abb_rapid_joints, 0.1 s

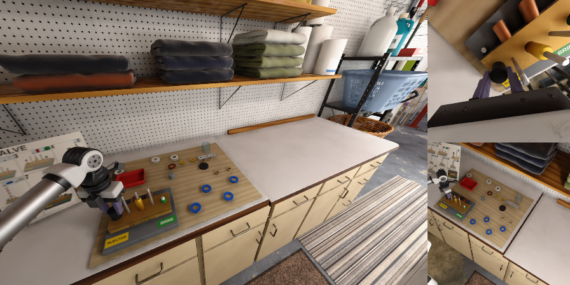R joints -76 94 78 109 83 100 169, 675 170 96, 0 0 -100, -39 -92 0, 35. Torso joints 675. Base. Camera 253 -35 556, 79 -33 -51, -39 -92 0
MoveAbsJ [-75.6,93.7,78.0,108.8,82.7,100.2,168.8], vmax, fine, tool0;
g_MoveTo 34.8;
Set_torso [674.5];
Set_base [0.0,0.0,0.0];

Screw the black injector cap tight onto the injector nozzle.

MoveAbsJ [-75.6,93.6,78.0,108.5,82.3,100.2,169.1], vmax, fine, tool0;
g_MoveTo 44.8;
Set_base [0.0,0.1,0.0];
